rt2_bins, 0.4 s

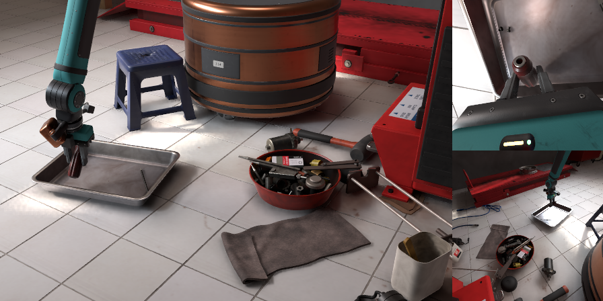R 708 516 84, 1 -17 -99, -91 41 -8, 36. Camera 559 1918 836, -19 -86 -48, -98 22 -1

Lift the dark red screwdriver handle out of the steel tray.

0 115 145 132 75 154 135 255
